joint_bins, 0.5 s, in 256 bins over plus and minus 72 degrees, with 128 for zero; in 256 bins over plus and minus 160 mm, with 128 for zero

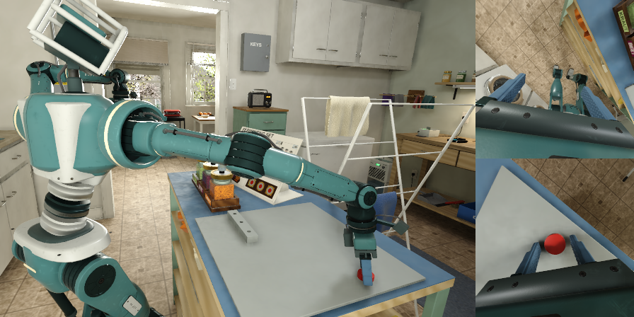R joints 82 92 -110 52 -80 59 -141, 252 -792 25, 4 -21 -98, -98 -18 0, 58. L joints 143 53 -121 120 -57 88 -122, 352 221 288, 0 0 -100, 0 -100 0, 110. Torso joints 425. Base. Camera -436 -784 469, 85 46 -25, 49 -87 3

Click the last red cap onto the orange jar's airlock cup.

128 128 128 128 128 128 128 41 128 128 128 128 128 128 128 255 128 128 128 128
